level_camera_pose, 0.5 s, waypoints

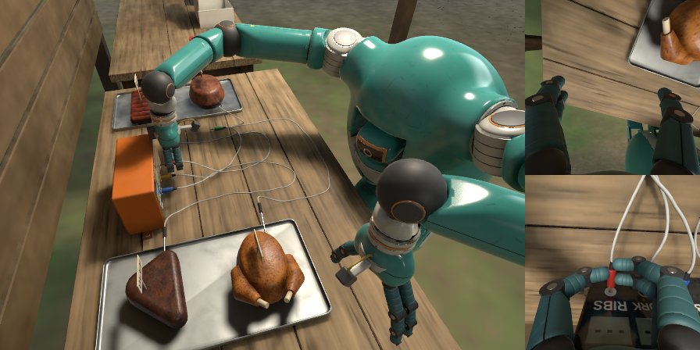R -251 604 673, -4 100 -1, 35 1 -94, 4, tips 0 -12 128, 12 9 129, -12 9 131. L 161 502 252, 0 100 0, -51 0 86, 126, tips 0 75 145, 12 -74 147, -12 -74 147. Base. Camera 641, -1 69 72, 100 1 0
R437651418496600499535501406004t500500500i500500500m500500500 L540625313500600500449500586126t500500500i500500500m500500500 B500500500

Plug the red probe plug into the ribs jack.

R433651417496600499535500406000t500513492i500490494m500488493
